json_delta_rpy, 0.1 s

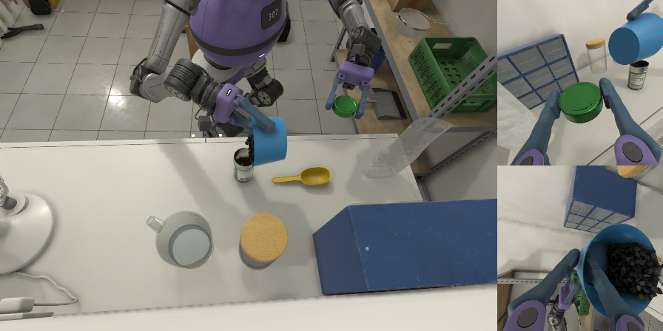R 520 -481 251, 95 25 -19, -19 -4 -98, 3. L 608 -262 200, 37 -91 -21, -93 -38 0, 63. Camera 696 -781 742, -26 37 -89, 75 66 5

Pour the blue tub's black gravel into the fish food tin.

{"right": {"position": {"x": 0.2, "y": 6.0, "z": 0.1}, "rotation": {"roll": -1.6, "pitch": -1.7, "yaw": 0.0}, "grip": 0.00}, "left": {"position": {"x": -0.3, "y": -0.5, "z": 0.0}, "grip": 0.54}}
